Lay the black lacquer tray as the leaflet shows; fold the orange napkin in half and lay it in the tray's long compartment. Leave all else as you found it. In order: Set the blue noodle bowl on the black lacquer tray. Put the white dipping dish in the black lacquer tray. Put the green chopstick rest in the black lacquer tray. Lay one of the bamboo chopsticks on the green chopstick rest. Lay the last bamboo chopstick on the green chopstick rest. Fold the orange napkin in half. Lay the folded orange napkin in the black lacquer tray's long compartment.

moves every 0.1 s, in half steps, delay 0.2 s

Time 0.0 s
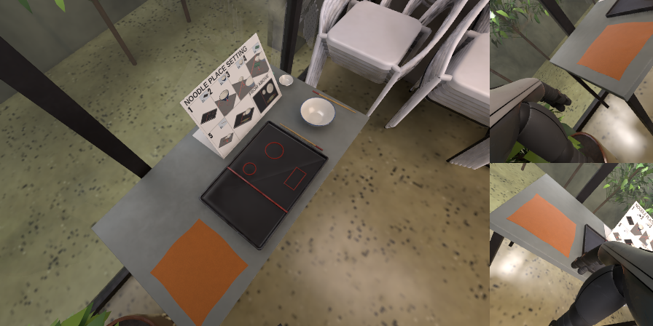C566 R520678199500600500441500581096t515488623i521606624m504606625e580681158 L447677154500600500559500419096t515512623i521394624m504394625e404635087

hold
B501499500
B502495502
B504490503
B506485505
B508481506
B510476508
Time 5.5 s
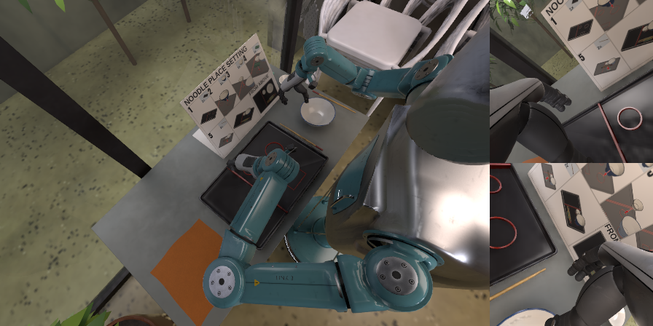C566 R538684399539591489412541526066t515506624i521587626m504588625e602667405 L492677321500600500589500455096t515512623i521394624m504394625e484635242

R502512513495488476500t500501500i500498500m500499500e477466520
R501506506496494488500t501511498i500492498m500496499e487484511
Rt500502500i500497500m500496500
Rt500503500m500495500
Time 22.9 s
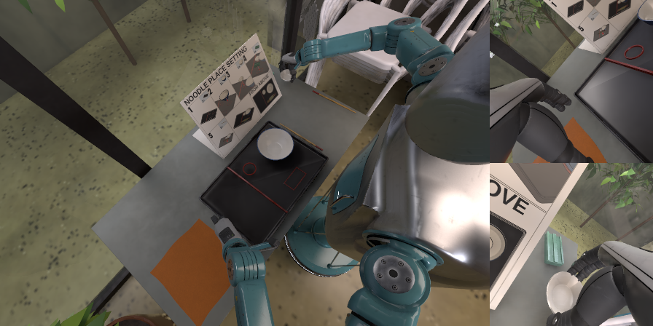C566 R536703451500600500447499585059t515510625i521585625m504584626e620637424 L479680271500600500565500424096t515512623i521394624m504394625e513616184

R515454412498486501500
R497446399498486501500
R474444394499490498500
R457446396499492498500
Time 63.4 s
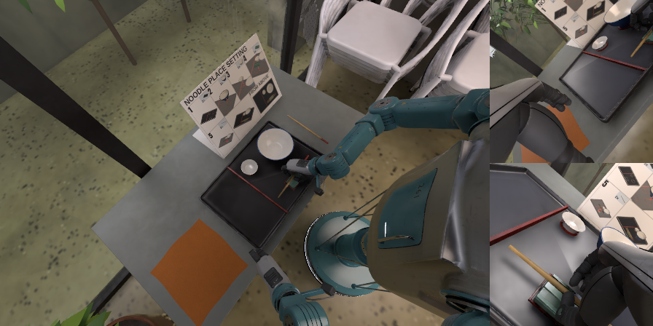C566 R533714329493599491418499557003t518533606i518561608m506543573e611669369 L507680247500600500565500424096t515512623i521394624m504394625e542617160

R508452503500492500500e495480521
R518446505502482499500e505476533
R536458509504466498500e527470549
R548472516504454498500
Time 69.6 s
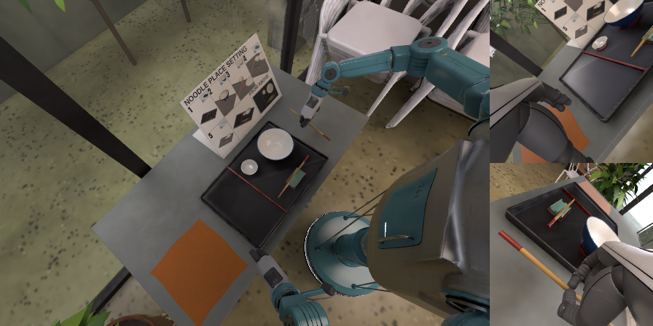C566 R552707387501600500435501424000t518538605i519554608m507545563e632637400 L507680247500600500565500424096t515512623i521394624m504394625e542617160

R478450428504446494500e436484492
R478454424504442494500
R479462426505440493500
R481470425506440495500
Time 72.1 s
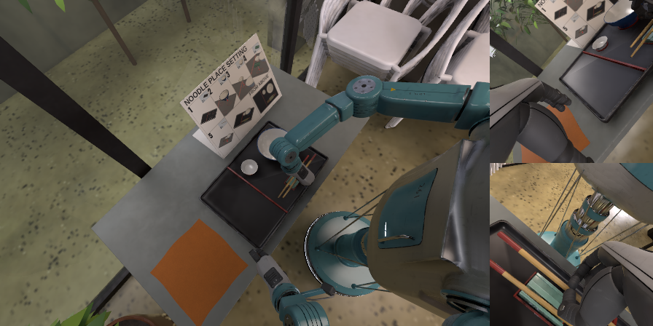C566 R537706325490597520579520442000t518538605i519554608m507545563e578638363 L507680247500600500565500424096t515512623i521394624m504394625e542616160

R500522500
R500516500
R500510500
Rt501509496i502490492
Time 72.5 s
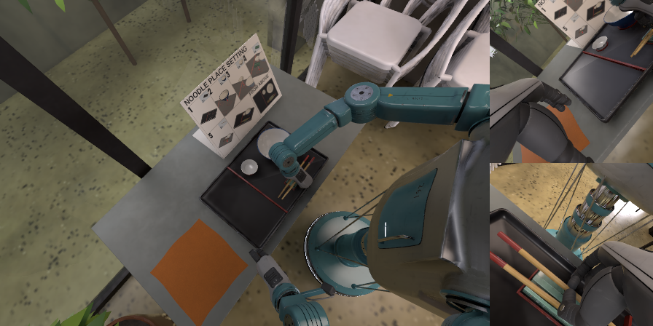C566 R537713325490597521579520442000t518538605i519554608m507545563e578641360 L507680247500600500565500424096t515512623i521394624m504394625e542616160

Rt500503499i500496498
Rt500499500i500501500
Rt500499500
Rt500498500i500503500
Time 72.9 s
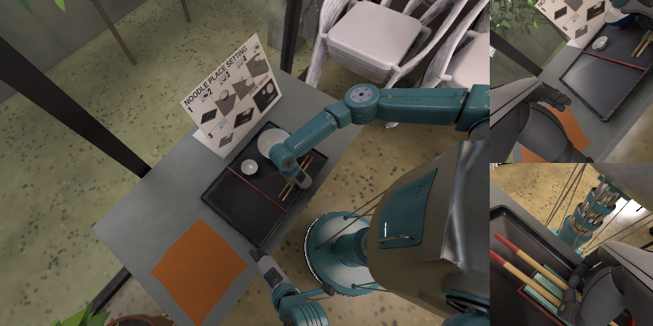C566 R537714325490597521579521442000t518537606i519554608m507545563e578642360 L507680247500600500565500424096t515512623i521394624m504394625e542616160

Rt500497500i499503500
Rt500497500i499504500
Rt500499500
R500498500
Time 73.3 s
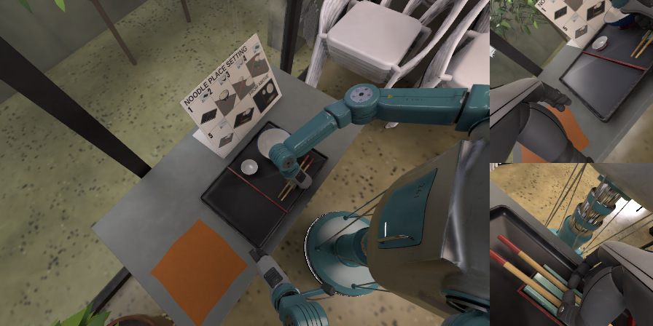C566 R537714325490597521579521442000t518535606i519556608m507545563e578642360 L507680247500600500565500424096t515512623i521394624m504394625e542616160

R500490500i500502501
R500478500i500502500m500499502
R500462500m500499506
R500448500m500498507
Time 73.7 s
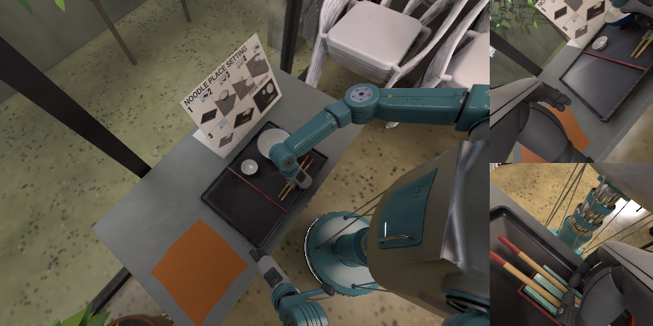C566 R537713325490597521579521442003t518534606i518559608m507545563e578642360 L507680247500600500565500424096t515512623i521394624m504394625e542616160

R500442500t500499500m500499507
R500444500m500500505
R500456500
R500472500t500500501m500501502
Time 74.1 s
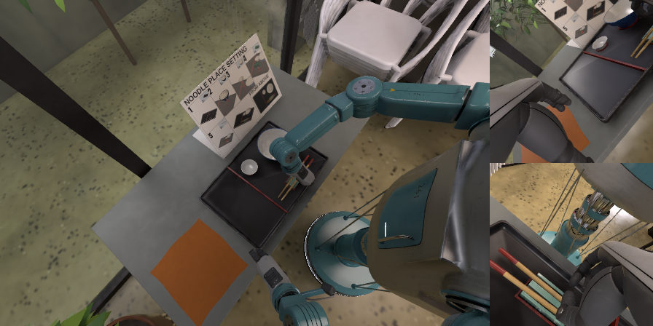C566 R537703325490597521578521442003t518534606i518561608m507543570e578637363 L507680247500600500565500424096t515512623i521394624m504394625e542616160

R500486500
hold
R500500500
hold
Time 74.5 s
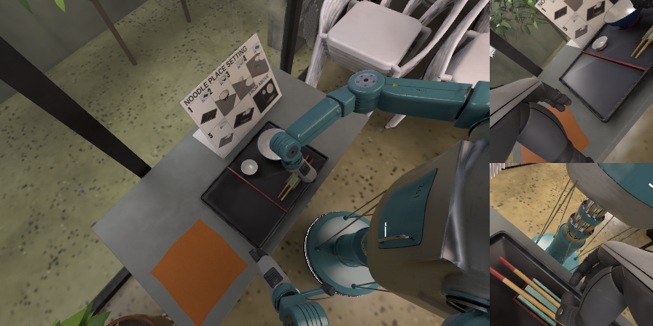C566 R537696325490597521578521442004t518533606i518561608m507544574e578634365 L507680247500600500565500424096t515512623i521394624m504394625e542616160

hold
Rt500497504i499504505m499500504
Rt500485514i498518516m499501520
Rt499469517i499533517m497522542
Rt500463512i502535510m497555545
Rt500470504i505526501m499554530
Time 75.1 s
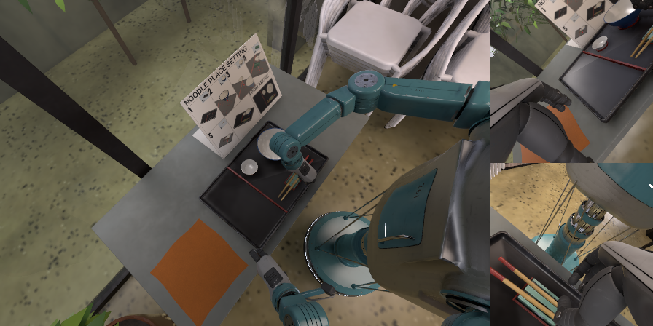C566 R537696325490597521579521442018t518525616i516573620m506543587e578634365 L507680247500600500565500424096t515512623i521394624m504394625e542616160

Rt498483499m501537509
Rt498493498m501518500
Rm500509499
R497500499500502500500t499503501i500497501m500497500 L500500500500502500500t500498501i500502501m500503500
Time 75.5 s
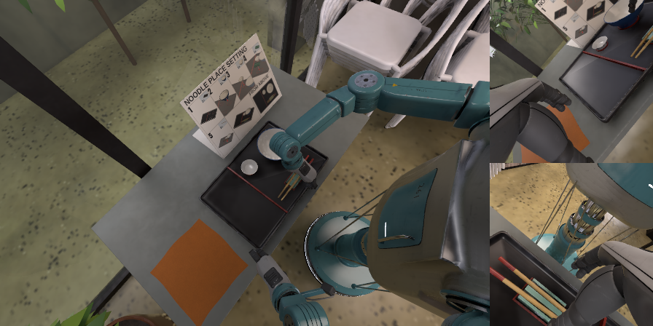C566 R537696325490597521579521442096t516490624i521605625m504599626e578634365 L507680247500600500565500424096t515512623i521394624m504394625e542616160

R490502494497510499500t499509501i500491501m500489500 L506506504500510500500t500492501i500508501m500508500
R479502486497522499500t500514501i500488500m500488500 L514512506500522500500t500489501i500511501m500512500
R467504474495538498500t500513501i500490500m500489500e487500478 L523520511500536500500t500488500i500513500m500512500
R456506466493548499500t500511500i500491500m500488500 L529526514500548500500t500488500i500511500m500512500
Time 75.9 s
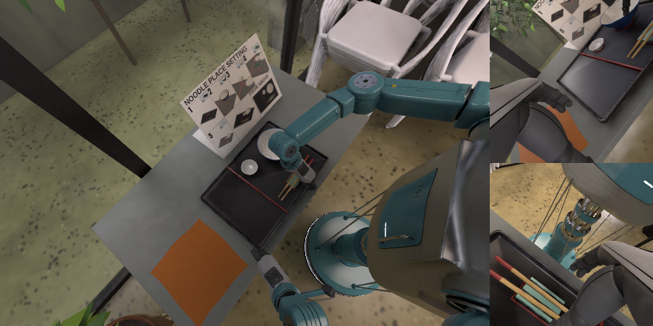C566 R536696324492598520575519437087t515495624i521597626m504597626e577635364 L508681248500600500560500420092t515507624i521400626m504399625e542617160

R451506464493554499500t500503500i501500500m500498500 L534528514500554500500t500488500i500511500m500512500
R450506462493556499500t500507500i500495500m500499500 L534528514500556500500t500494500i500503500m500502500
R452506461492556502500t500501500i500500499m500498500 L535528516500556500500t500484499i500510499m500505499
R453506463493554504500t500503500i500497500m500495500 L535530516500556500500t500497500i500503500m500503500
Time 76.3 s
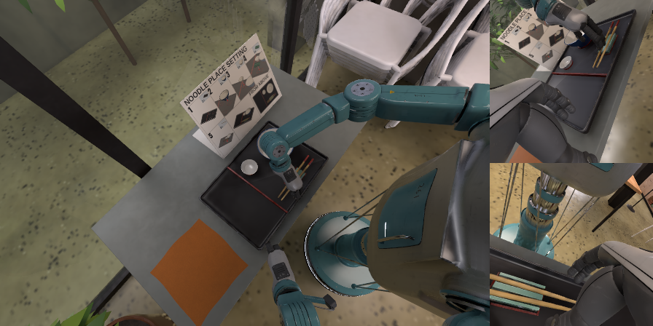C566 R527697317500598517548515414067t515506625i521589626m504587626e574636358 L515686251500600500529500404062t515492624i521415626m504414625e540618161

R451506464493556504500t500503500i500496500 L535530516500556500500t500489500i500508500m500506500
R453506463491556504500t500504499m500499499 L535528516500556500500t500505500i500498500m500502500
R453508463492556506500t501515499i500489500m500496499e500506496 L535528516500556500500
R453508463494554505500t500501500i500498500m500499500 L533528517500554500500m500499500
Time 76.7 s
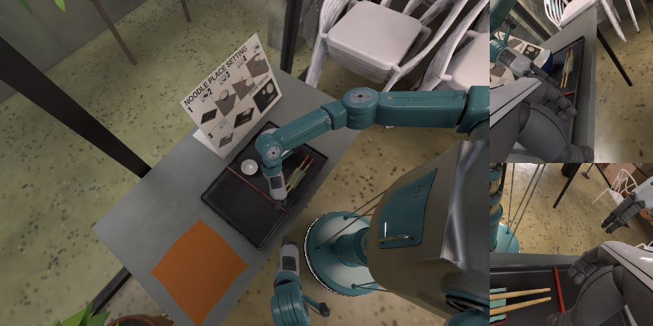C566 R517699308505599511508510401059t515510625i521585626m504583626e573638353 L522693254500600500487500401048t515483624i521421625m504418625e536622165

R453506463495554507500 L532530515500554500500
R453506463495556507500 L531528514500552500500e471522541
R455506462495556507500 L528522511500542500500e476516537
R457506463495552509500 L520514508500530500500
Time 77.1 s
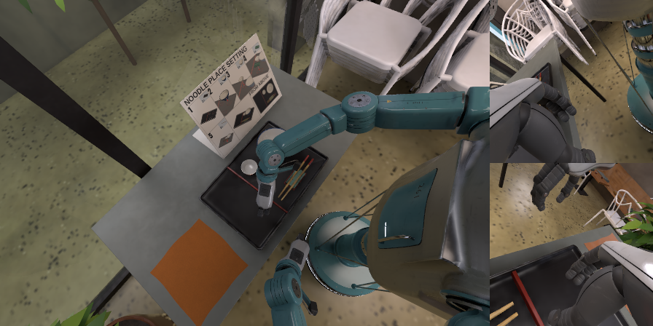C566 R506700300505600504467505406053t515513625i521581626m504582625e573639351 L530699258500600500449500414055t515489624i521418625m504418625e530627172

R465504470497542508500t500499500 L509508505500516500500
R476502478498530505500
R488502488500516504500 L500500500
hold
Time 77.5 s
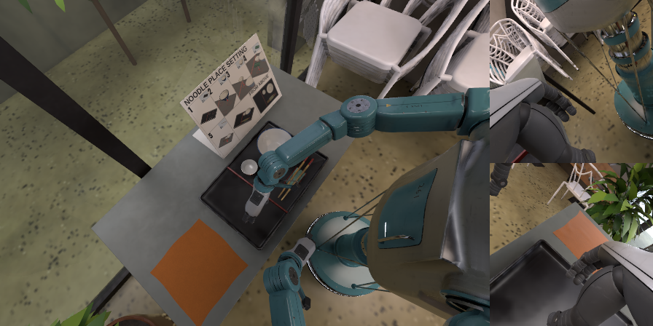C566 R498701293501600500436501423055t515512625i521582626m504582625e572640348 L533702260500600500433500425056t515489624i521418625m504418625e526630178

hold
hold
hold
B504505500
B511513500
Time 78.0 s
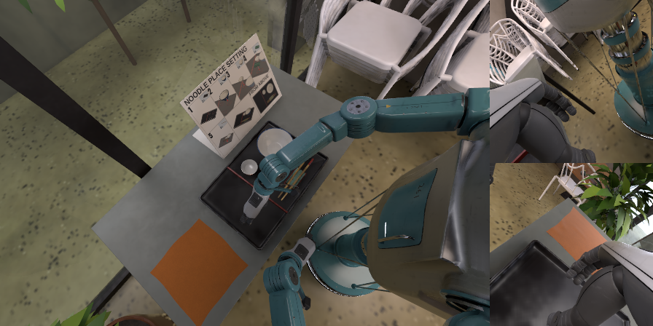C566 R497702292500600500433500426055t515511625i521582626m504582625e572640347 L533702260500600500434500425056t515489624i521418625m504418625e526630178

B519522500
R495502498 B526530500
B532536501
B536542501
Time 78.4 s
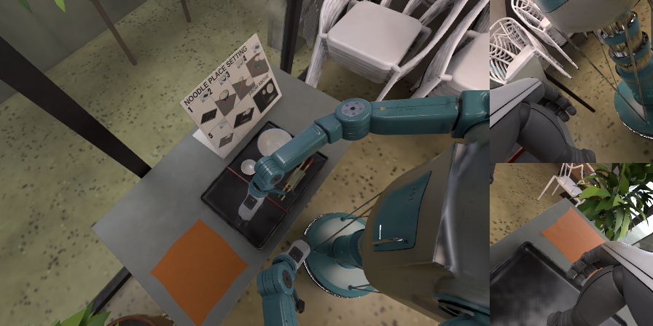C566 R491702290500600500433500426055t515511625i521582626m504582625e566640344 L527702257500600500434500425056t515489624i521418625m504418625e520630175

B539546500
B541548500
B542548501
B540546501
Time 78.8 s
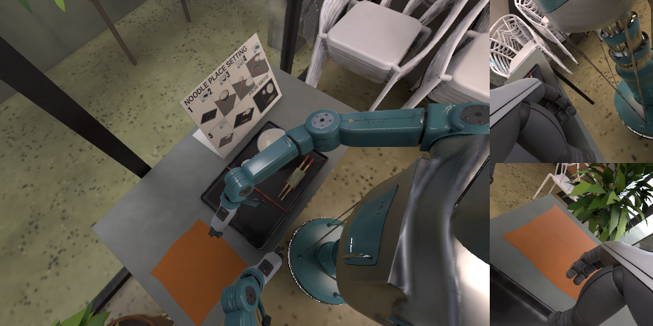C566 R468702280500600500433500425055t515511625i521582626m504582625e543640335 L505702248500600500434500425056t515489624i521418625m504418625e498630166

B537543500
B533539500
B528533500
B522526500
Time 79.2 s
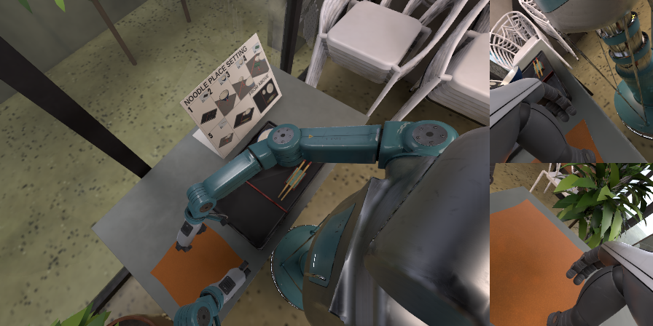C566 R443702270500600500433500425055t515511625i521582626m504582625e518640325 L479702237500600500434500425056t515489624i521418625m504418625e472630155

B515517500
B508508500
R503498501498500501500
hold
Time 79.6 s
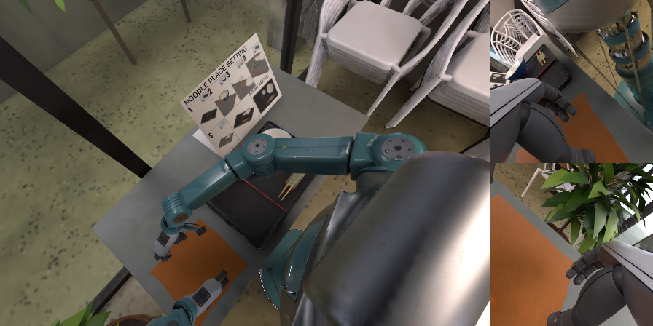C566 R428702263500600500433500425055t515511625i521582626m504582625e503640319 L464702231500600500434500425056t515489624i521418625m504418625e458630149

hold
hold
hold
hold
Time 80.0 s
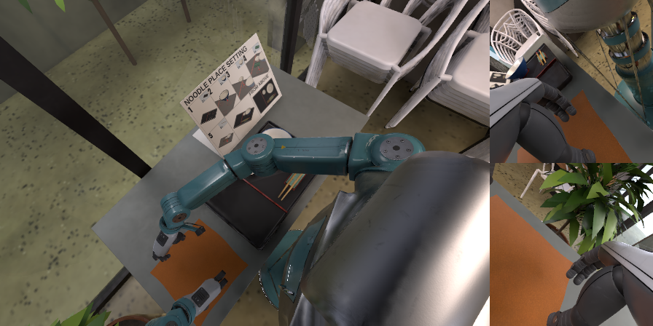C566 R428701264500600500433500425055t515511625i521582626m504582625e503640319 L464702231500600500434500425056t515489624i521418625m504418625e457630149

R500502500 L500502500
R500514500 L500514500
R499530498 L500530500
R497544499 L497542499
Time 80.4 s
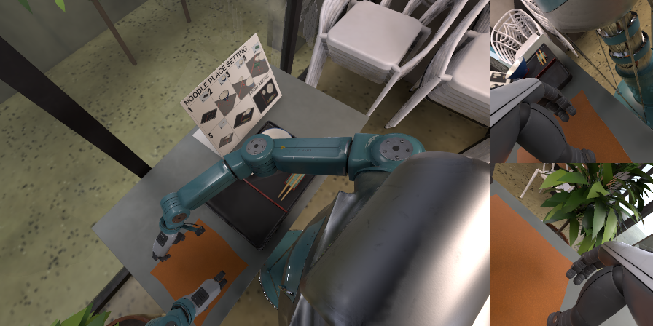C566 R427702263500600500433500425055t515511625i521582626m504582625e503640319 L464702231500600500434500425056t515489624i521418625m504418625e457630149

R497550499 L497548499
R499542498 L497540499
R498530501 L500530500
R500522500 L500522500
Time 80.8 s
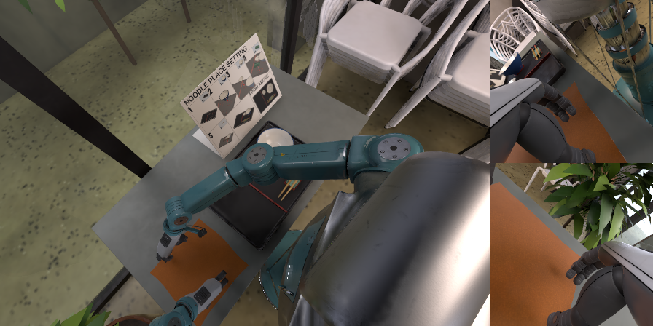C566 R427711263500600500433500425055t515511625i521582626m504582625e503644314 L463711231500600500434500425056t515489624i521418625m504418625e457634151

R500520500 L500520500
R500512500
hold
Rm500501500
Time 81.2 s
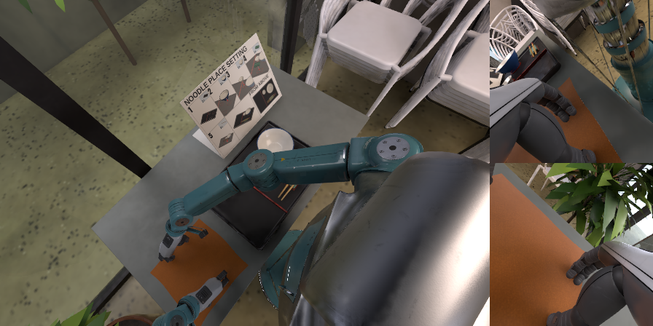C566 R427715263500600500434499425056t515510624i521582626m504581625e504646310 L463715231500600501434500425056t515490624i521419625m504419625e457636152

Rt500501500 Lt500499501i500499501m500499501
Rt500503500i500498500m500499501 L499508498t500497501i500501501m500501501
Rt500506500i500496500m500498500 Lt500491500i500504500m500502500
Rt501517498i500490499m500495499 Lt501484498i500509499m500504499
Rt502527495i500484497m500491498 Lt501476496i500514498m500507499
Rt502532493i499482496m500489498 Lt502472494i499518497m500508498
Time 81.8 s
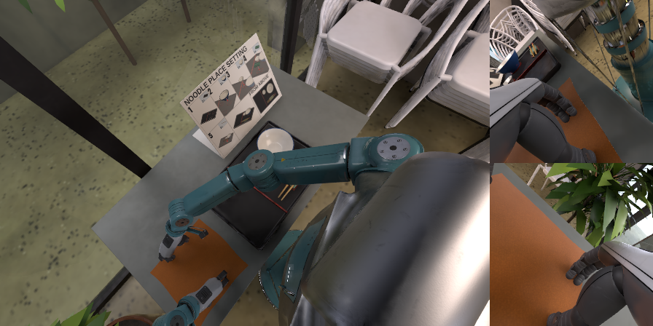C566 R427715263499600500434499425054t515511624i521580626m504581625e504646310 L463715231500600501434500425054t515489625i521419625m504419625e457636152

Rm500491499 Lt501480495i499518497m500508499
Rt501511498i500494500m500493500 L496508496t500492498i500514498
Rt500497502i500502502m500497501 Lt499503502i500505500m500502501
Rt499486505i501508503m500501502 Lt499513504i500498501m500499501
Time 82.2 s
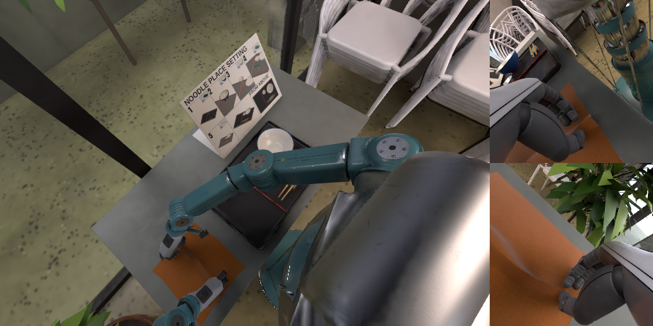C566 R427716263499600500434499425010t517541618i520561622m504571623e504647310 L464716231501600501434501425015t517461619i520432624m504429623e457637153

Rt498481505i501511503m500503502 Lt499518505i500494502m500497502
Rt499487504i501508502m500501502 Lt499512503i500496501m500499501
Rt499491502i500507501 Li501496501m500500501
Rt499496502i500502501m500499501 Lt499503501i501499501m500502501
